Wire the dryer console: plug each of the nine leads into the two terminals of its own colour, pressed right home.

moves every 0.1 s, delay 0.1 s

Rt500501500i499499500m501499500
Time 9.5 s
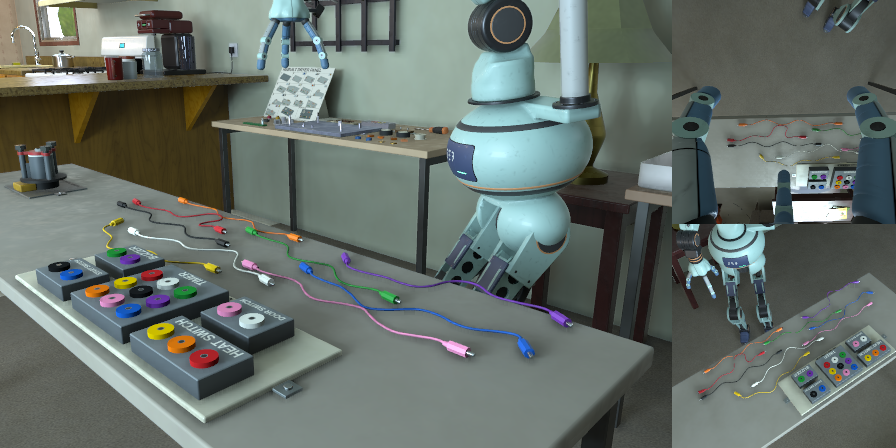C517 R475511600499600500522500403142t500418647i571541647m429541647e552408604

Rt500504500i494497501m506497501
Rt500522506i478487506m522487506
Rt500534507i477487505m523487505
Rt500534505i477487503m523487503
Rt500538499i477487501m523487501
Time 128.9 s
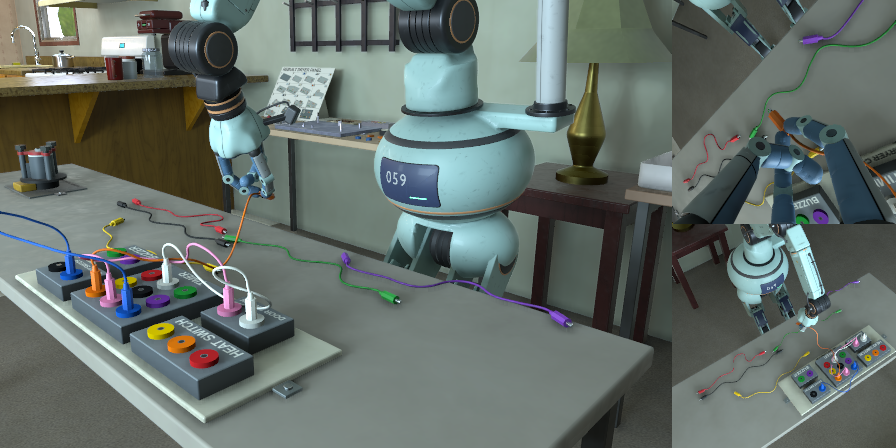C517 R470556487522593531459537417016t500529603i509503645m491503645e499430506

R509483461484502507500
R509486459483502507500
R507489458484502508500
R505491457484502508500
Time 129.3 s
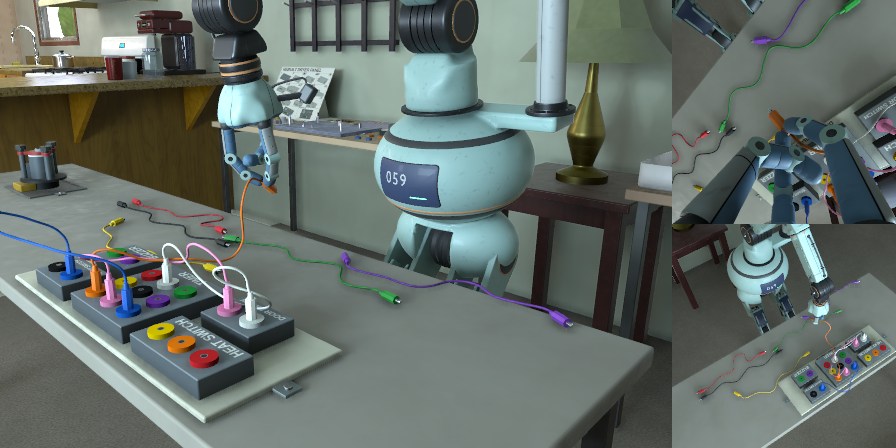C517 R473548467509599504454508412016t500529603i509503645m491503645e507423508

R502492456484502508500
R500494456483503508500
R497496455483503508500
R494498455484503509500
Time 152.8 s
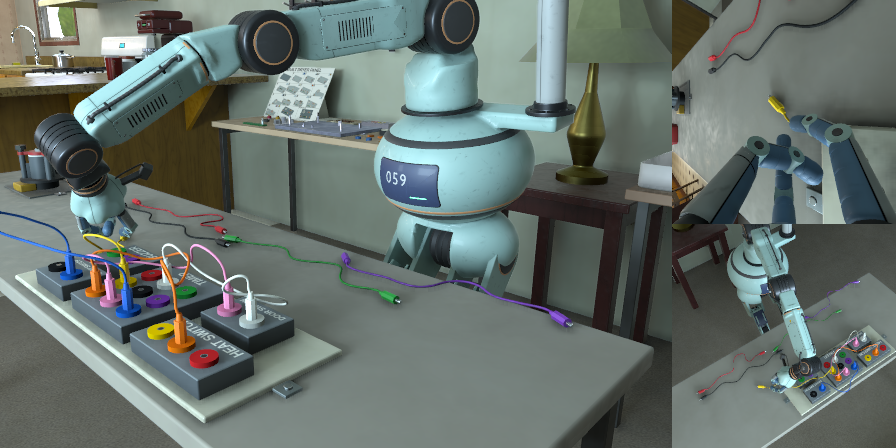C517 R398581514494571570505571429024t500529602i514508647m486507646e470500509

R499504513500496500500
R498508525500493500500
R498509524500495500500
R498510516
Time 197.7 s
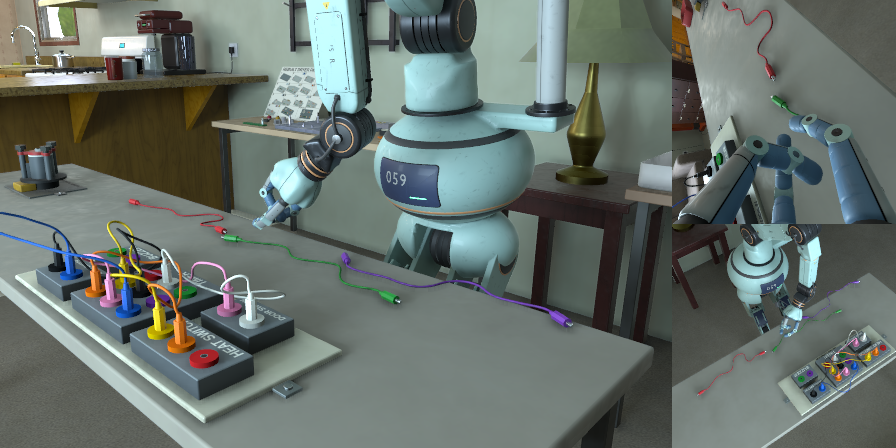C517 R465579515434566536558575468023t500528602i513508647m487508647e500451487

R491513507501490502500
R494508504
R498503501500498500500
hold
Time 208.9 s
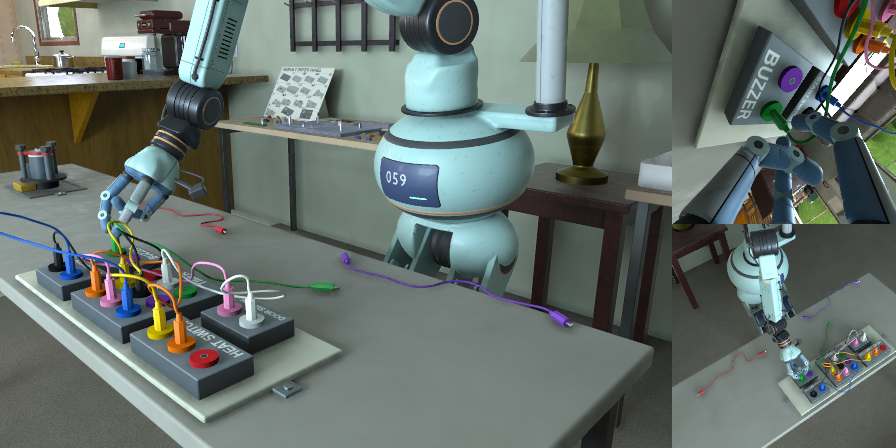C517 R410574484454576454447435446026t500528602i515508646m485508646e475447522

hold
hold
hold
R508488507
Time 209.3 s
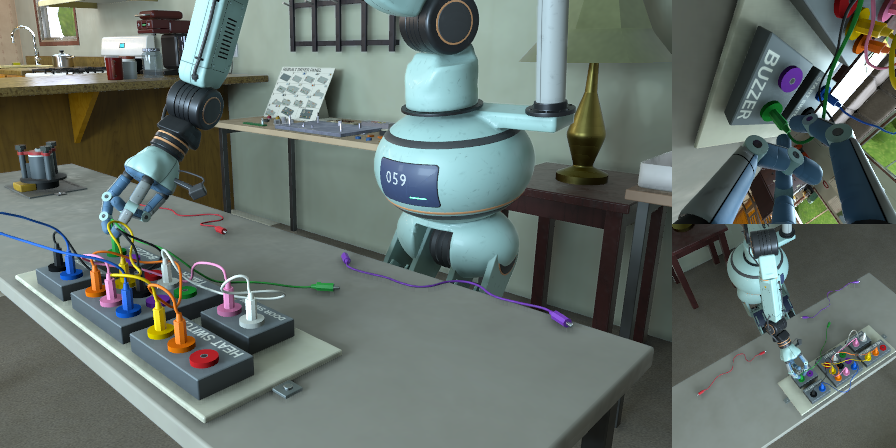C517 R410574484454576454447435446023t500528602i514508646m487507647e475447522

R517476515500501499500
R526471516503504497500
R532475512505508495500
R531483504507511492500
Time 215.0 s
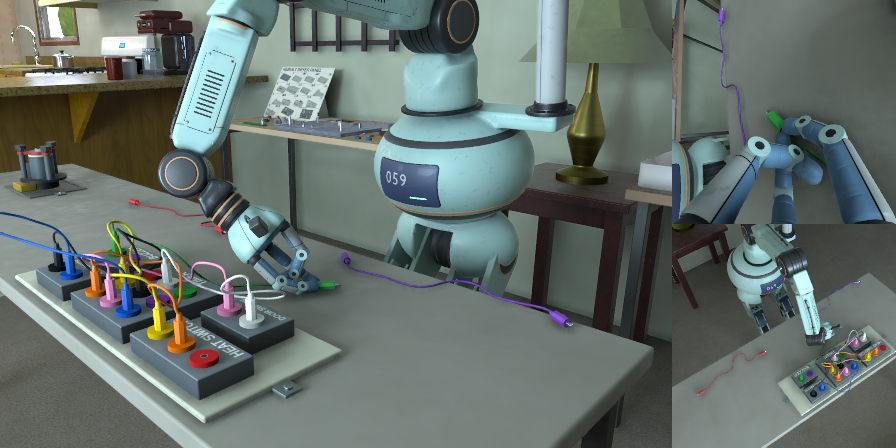C517 R491589462575565486436576511015t500528602i508502644m491504644e479474497

R499487500499499504500
R499474499498498510500
R499469499496498515500
R500470499496497517500
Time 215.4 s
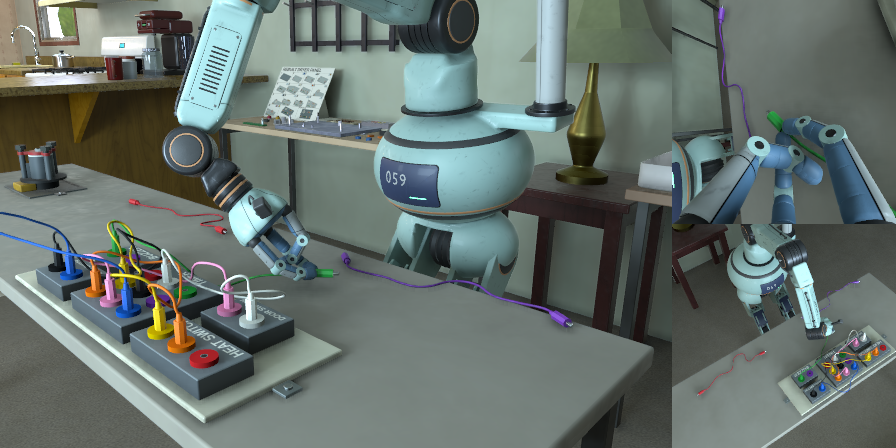C517 R490581462566574485426567507015t500528602i508502644m491504644e483460498

R498471499496497518500
R497473498495496517500
R495473497495496518500
R494474497496496518500
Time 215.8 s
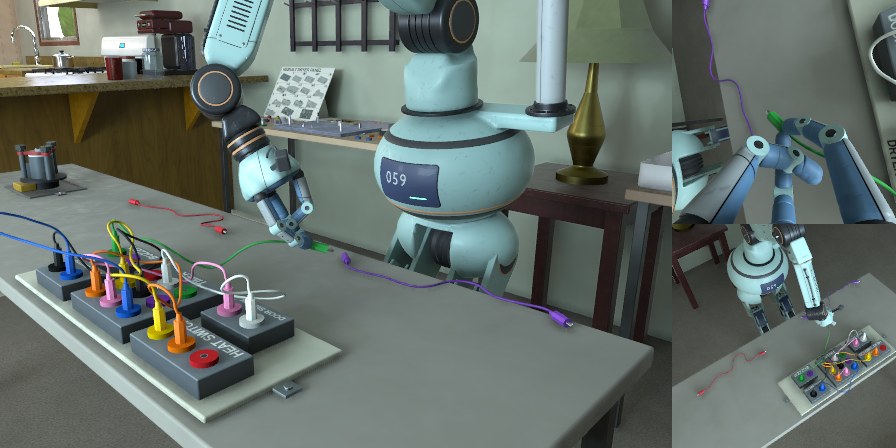C517 R488569461545588483411545499015t500528602i508502644m491504644e494439502

R493475496495496517500
R490477495495496517500
R488478494495495518500
R487480493495495518500
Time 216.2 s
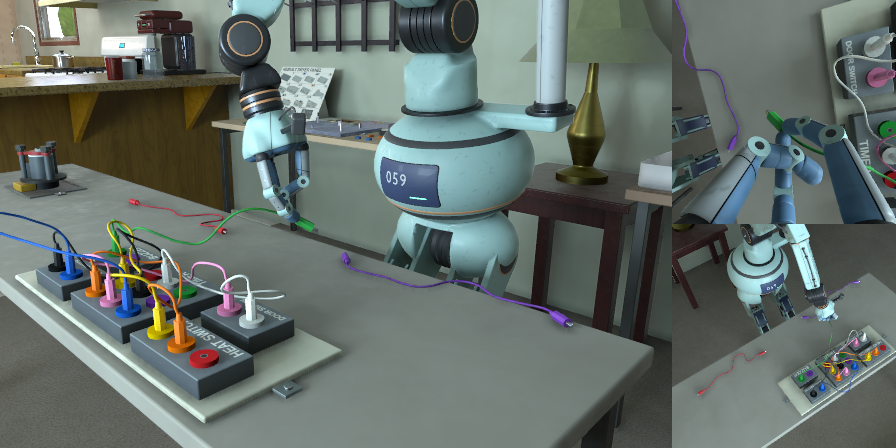C517 R483558458521595478402520490015t500528602i508502644m491504644e504426507

R485483492495496518500
R483486492495496518500
R481488491495495518500
R480490490495495518500
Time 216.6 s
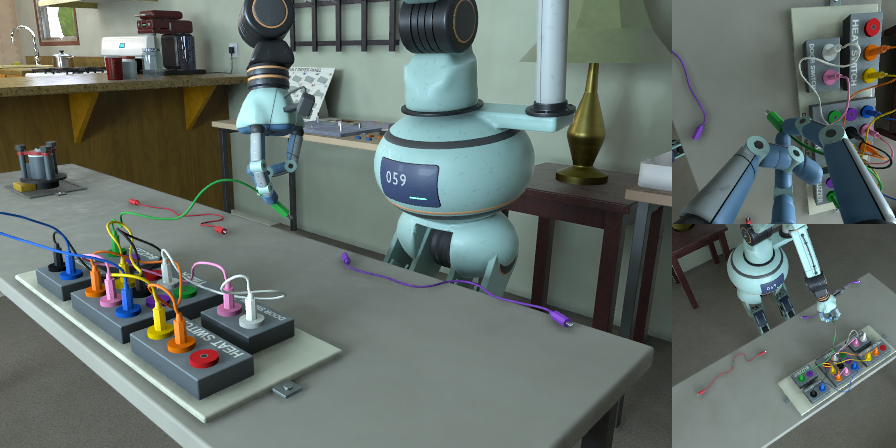C517 R475552455497596471402492483015t500528602i508502644m491504644e510420510

R480493490496496518500
R479496490496496518500
R480500489497496518500
R480503488499497518500
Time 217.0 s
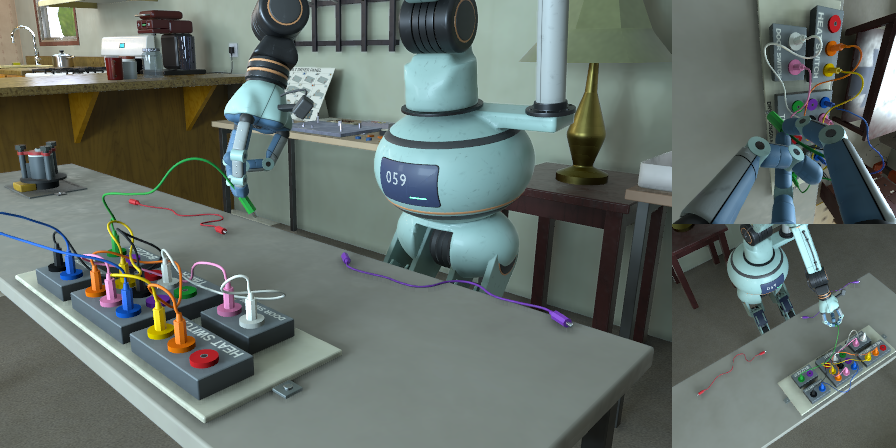C517 R466550450474590465409465478015t500528602i508502644m491504644e511420509

R481507488500497518500
R482511489501497517500
R484515489502497517500
R485519490502498517500
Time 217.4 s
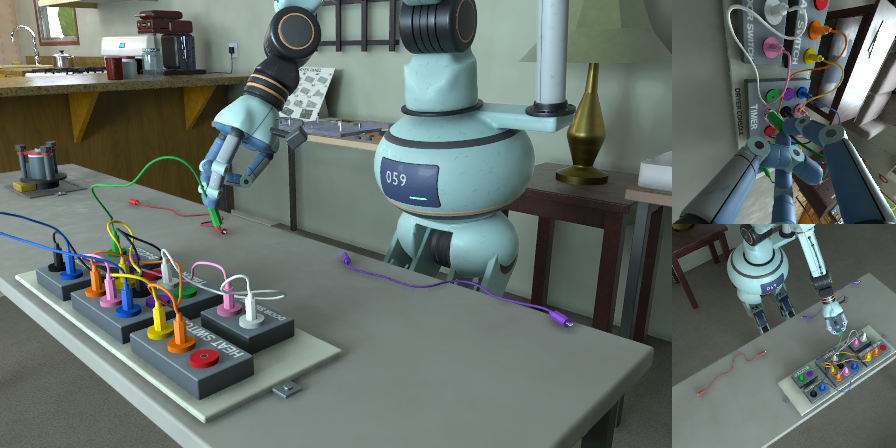C517 R456555444451580465424441473015t500528602i508502644m491504644e509427501

R486525489501498515500
R486529489501498513500
R488528491501499508500
R491523493
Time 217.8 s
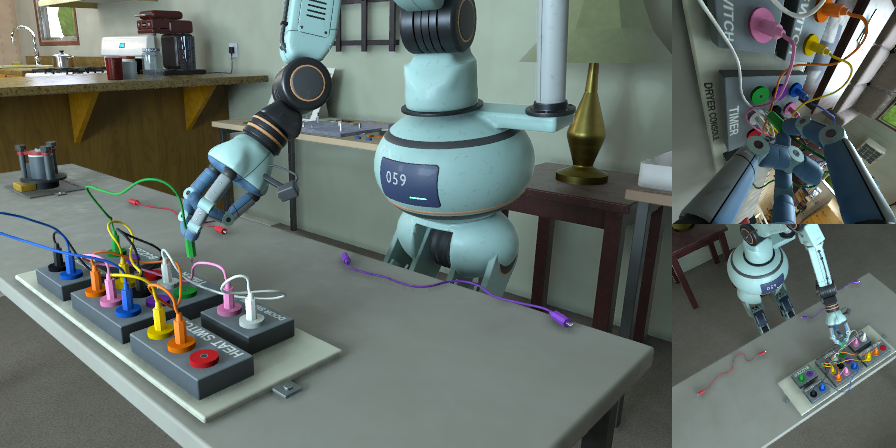C517 R450566440440572465434431470015t500528602i508502644m491504644e505440491

R495513496
hold
hold
hold
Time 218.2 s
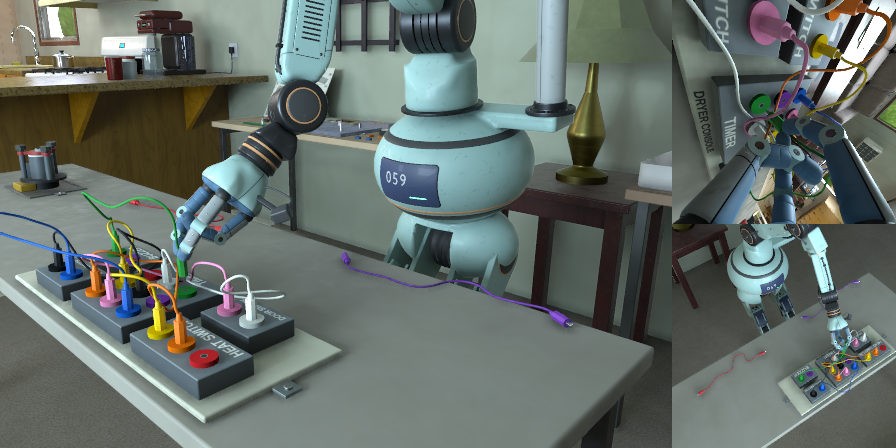C517 R449568440440572465434431470015t500528602i508502644m491504644e504443490

hold
hold
hold
R501504500500501500500
R501508500499501501500
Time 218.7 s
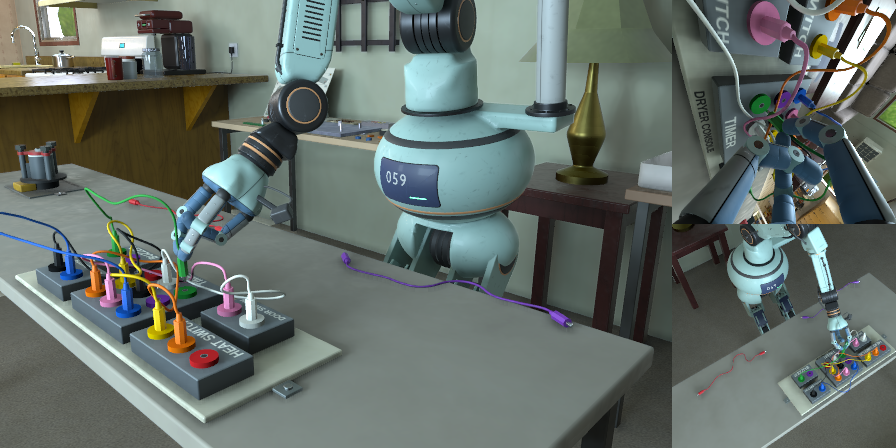C517 R449568440440572465434431470015t500528602i508502644m491504644e504443489

R501509500
R500507500
R500506500
R500506500
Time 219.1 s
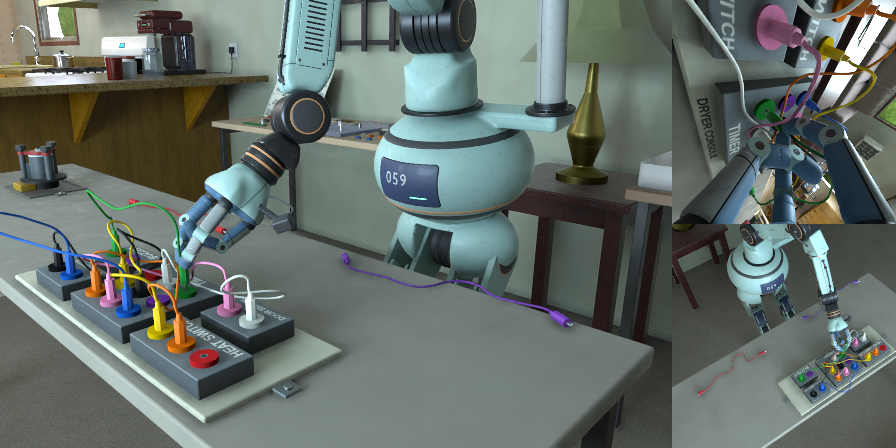C517 R450572439439571465435430471015t500528602i508502644m491504644e503446488

R501506501
R501506501
hold
hold
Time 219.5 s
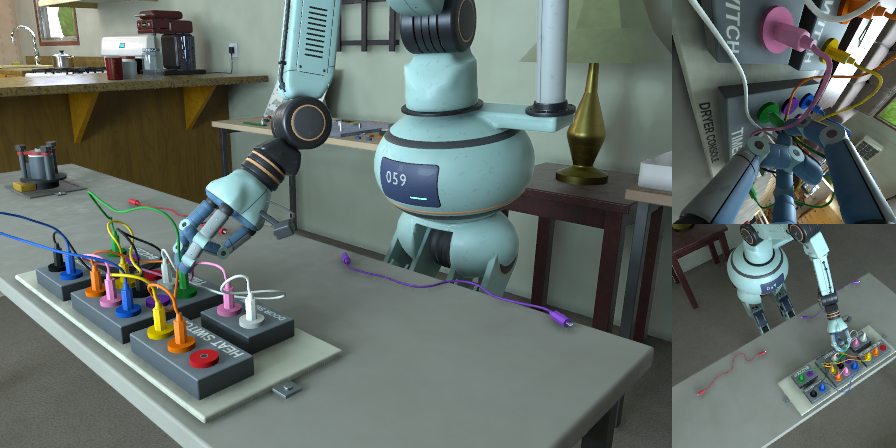C517 R450574440439571465435430471016t500528602i508504645m491506644e503447487

hold
hold
R501504501
R501506502
R501506502
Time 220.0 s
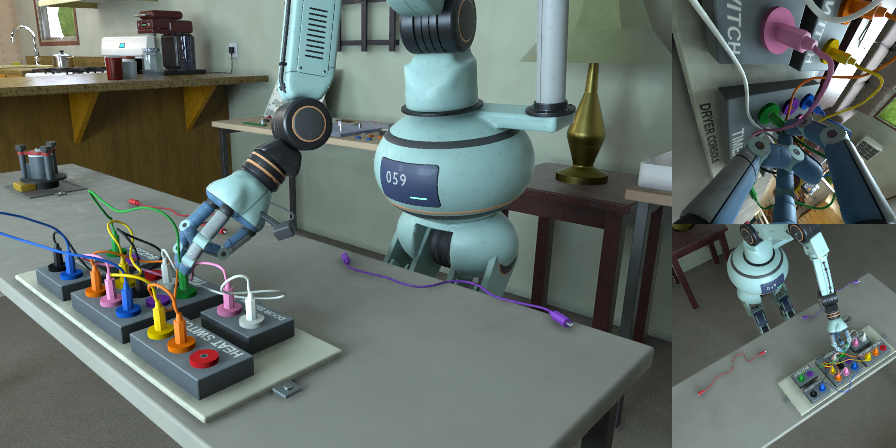C517 R450574440439571465435430471016t500528602i508505645m491507644e503448487

R501506502
R501507501
R501507501
R501507501
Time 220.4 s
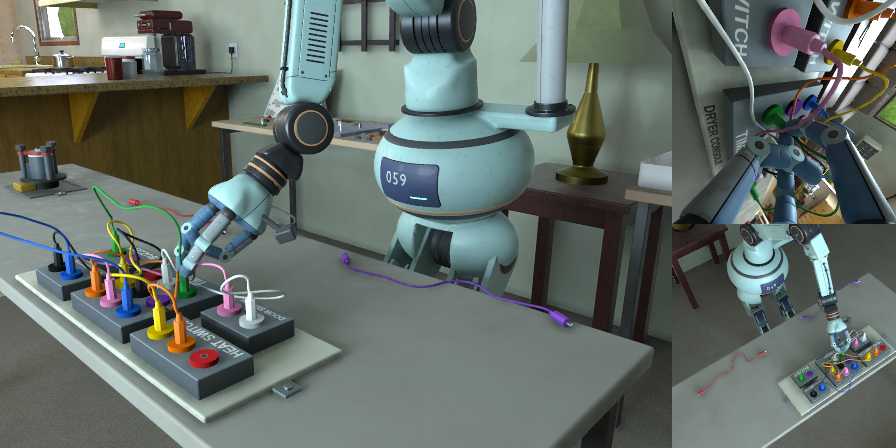C517 R450575440439571465435429472018t500528602i508507645m491508645e503449487

hold
R500506501i486494492
Rm513492492
R499505501
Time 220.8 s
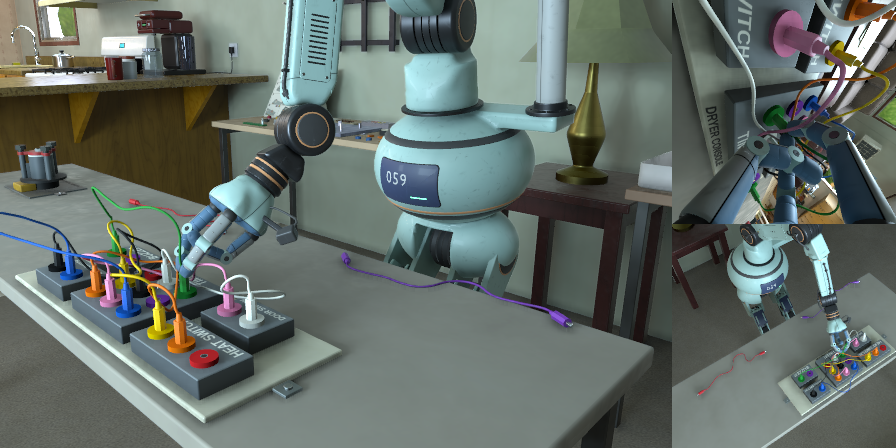C517 R450575440438570465435429472019t500528602i508508645m491509645e503449487

R499501500t500500499
R498497500
R498497500
hold
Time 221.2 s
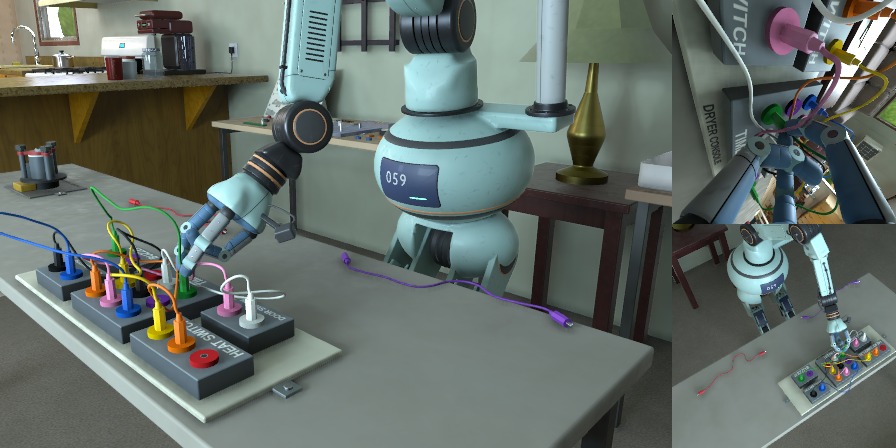C517 R450574440439571465435430471016t500528601i508504645m491506644e503448487

hold
Rt500500501i504503499m495503500
Ri509506499m490506499
Ri509506499
Ri510506500
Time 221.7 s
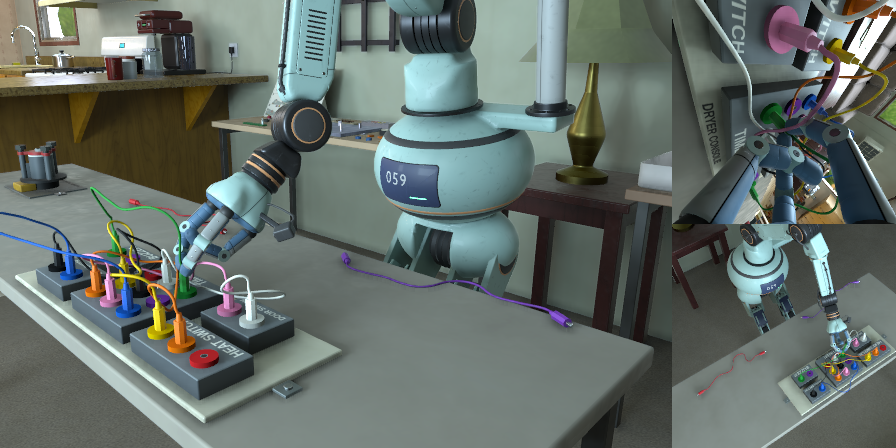C517 R450574440439571465435430471023t500528602i512507643m486508643e503448487

Ri502501502m500500502
Rt500500499i498499503m504498503
Ri495497503m505497503
hold
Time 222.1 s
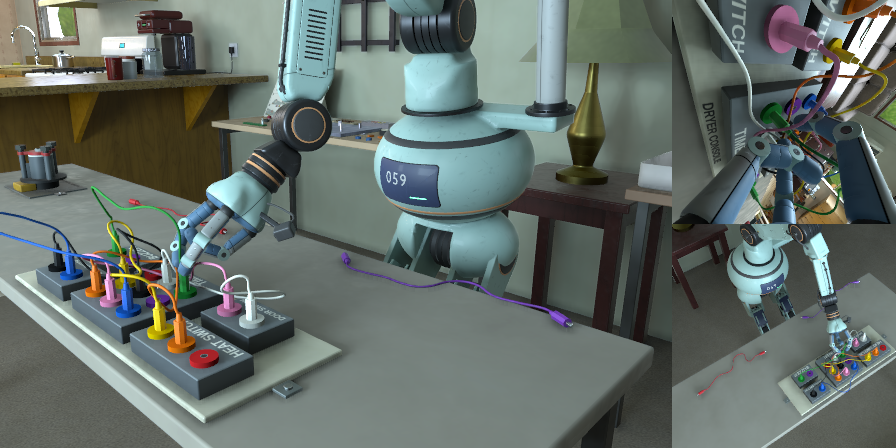C517 R450574440439571465435430471028t500528602i517510646m484510645e503448487

hold
hold
R510489505t500500501
R520477511500499499500
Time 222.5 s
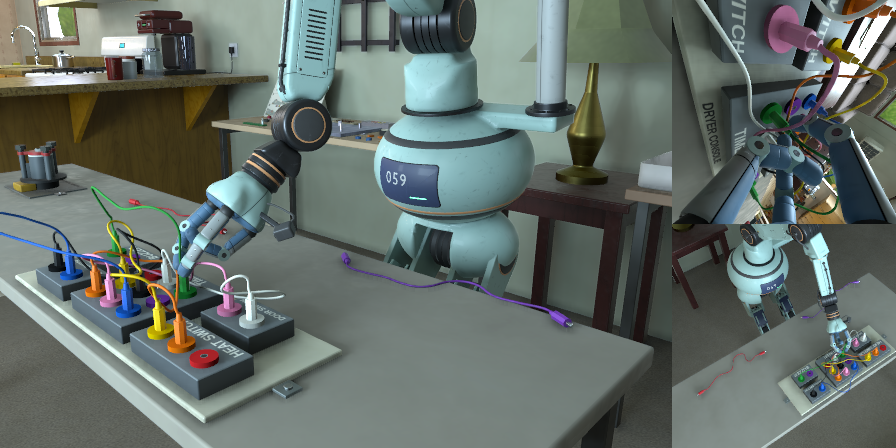C517 R451572441439571465435430471023t500528601i513508647m487508646e504446488

R526474516502496497500
R527477517504493493500
R523483514506490490500
R518490511507488489500
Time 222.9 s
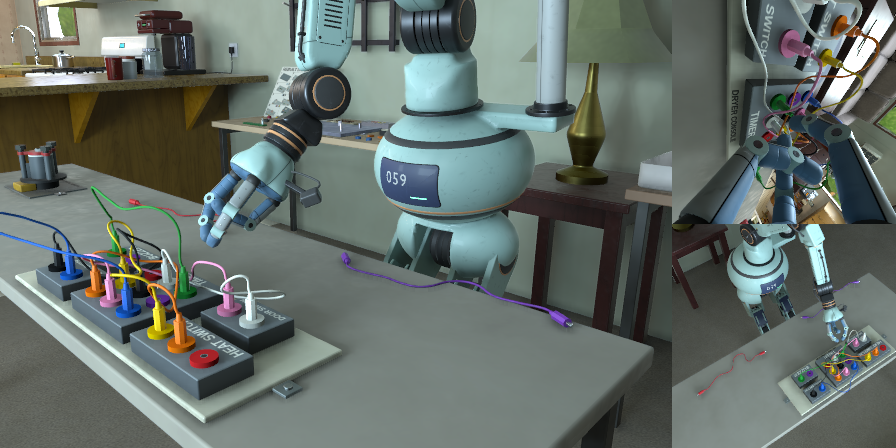C517 R462563447447576463433436464023t500528602i513508647m487508646e509432496

R515495509508488489500
R515496509509487489500
R516498509509487489500
R516499510510488490500
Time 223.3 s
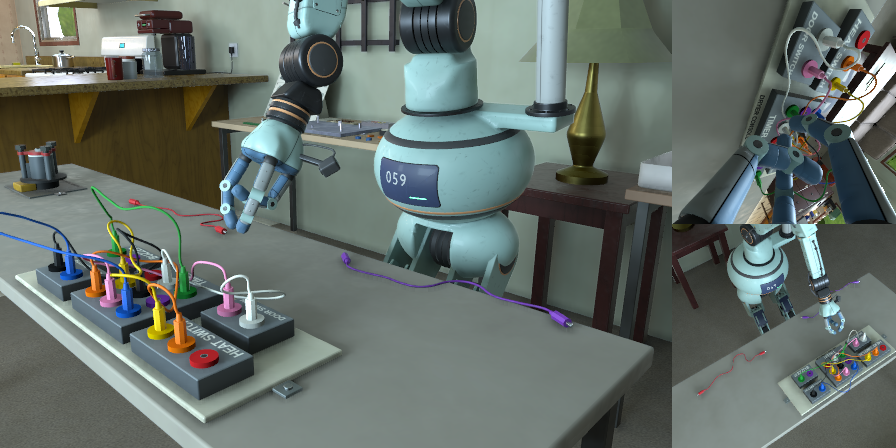C517 R469561451467588465433452444023t500528602i513508647m487508646e509426502

R515500509511488490500
R515502507511487490500
R515504508511487491500
R515504508511488492500
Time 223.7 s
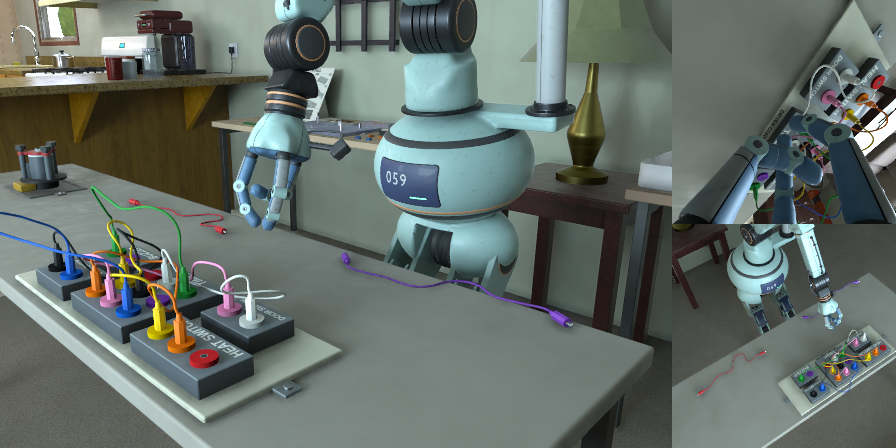C517 R478562456488597477441474424023t500528602i513508647m487508646e509425503

R515505508511488492500
R515506507511488492500
R515506507512488493500
R515506507513488493500
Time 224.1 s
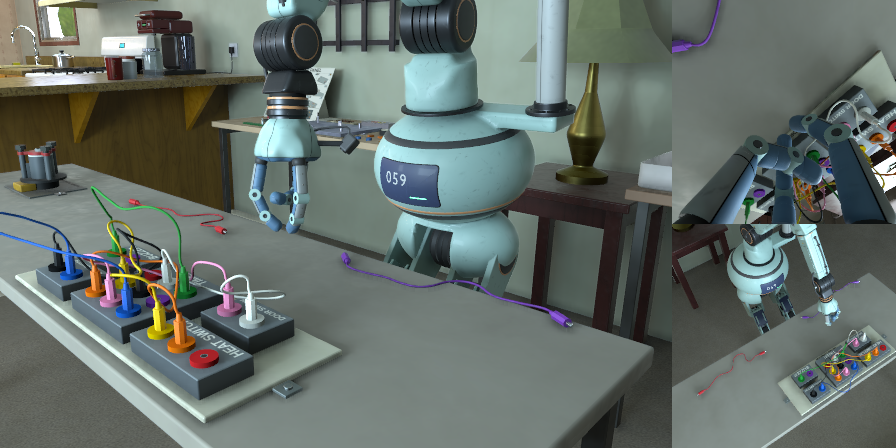C517 R484564459500600490452492412023t500528602i513508647m487508646e509427501

R515507507513488494500
R515507507513489495500
R515508507514489495500
R515508507514489496500
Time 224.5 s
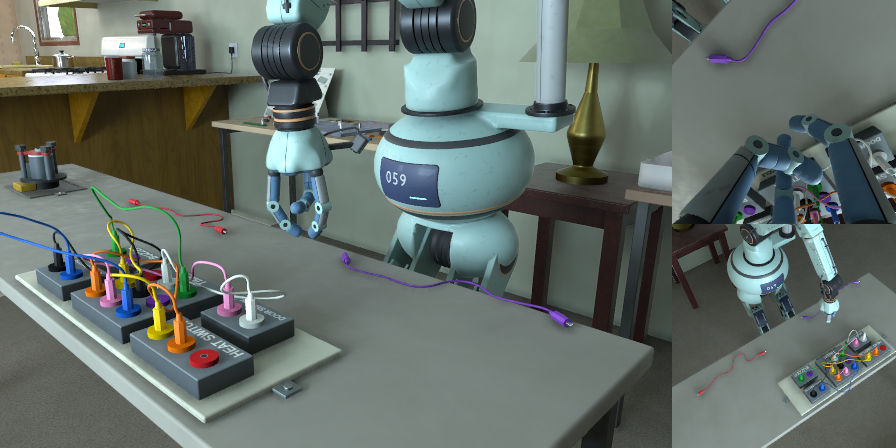C517 R492568463510599514471516406023t500528602i513508647m487508646e509433495

R515508507514489497500
R515508508514489497500
R515508508515489498500
R514509508515489499500
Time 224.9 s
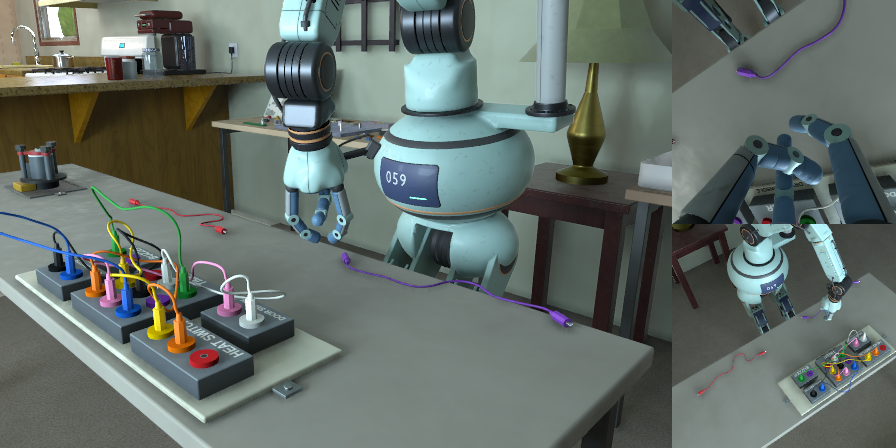C517 R497571467510594534486535407023t500528602i513508647m487508646e512440487

R513509508515489500500
R513510509515489500500
R513510509515490501500
R511511510515490502500
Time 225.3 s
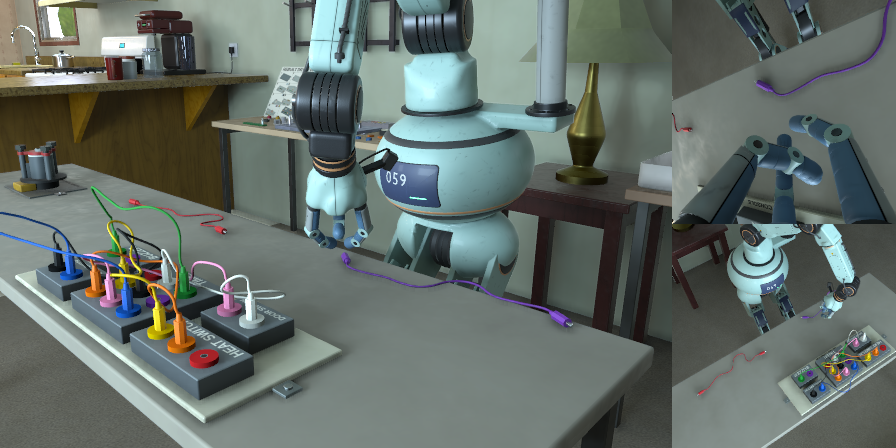C517 R503574471503583555501555417023t500528602i513508647m487508646e516449479

R509513511515491503500
R507514511514491503500
R504513510512493502500
R501512510509495502500
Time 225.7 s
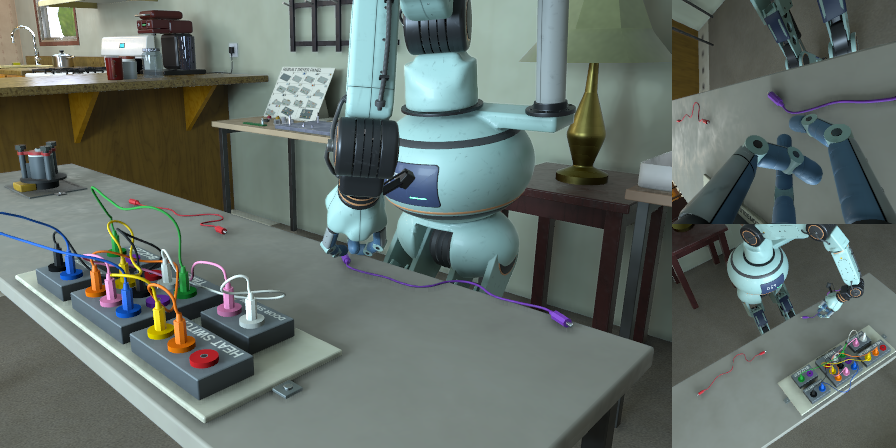C517 R506580476491569571509572431023t500528602i513508647m487508646e521461471

R500508506504497501500
hold
hold
hold
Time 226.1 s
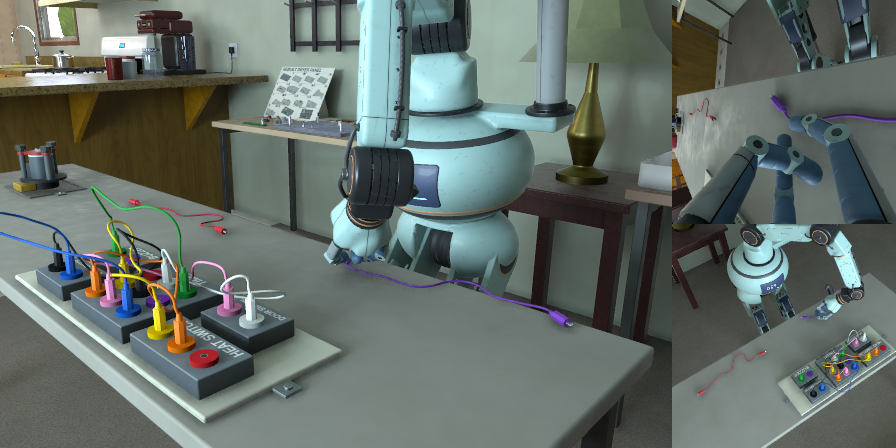C517 R506582478488565575510576436023t500528602i513508647m487508646e521464470

R498503514
R496507526
R496509524500500500500
R497509517
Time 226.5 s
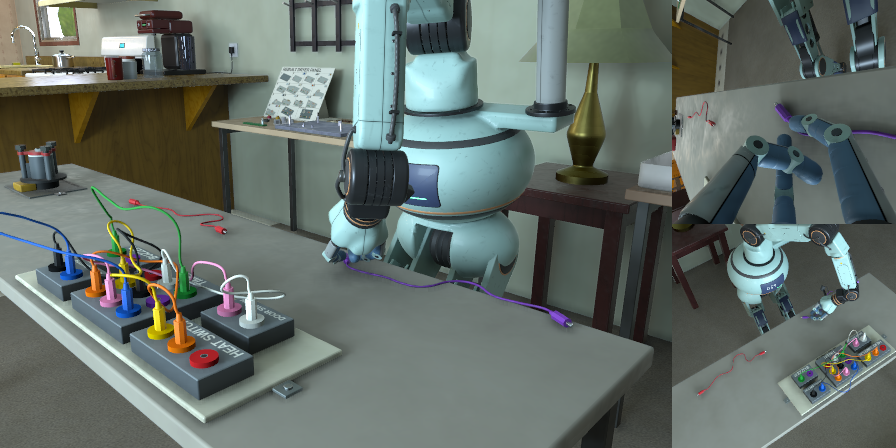C517 R505585486488565575510576436023t500528602i513508647m487508646e519464471

R499509510
R500507504
R500506500
R500505499
